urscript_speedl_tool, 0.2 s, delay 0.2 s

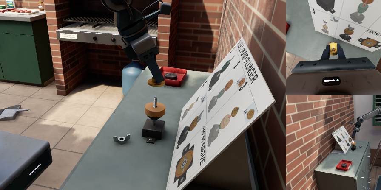R 43 245 624, 45 89 10, 21 0 -98, 23. Camera 432, 1 44 90, 100 -2 0

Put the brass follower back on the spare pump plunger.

speedl(in_tool([-0.039, -0.003, 0.073, 0.00, 0.00, 0.00]), a=5)
rq_move(226)
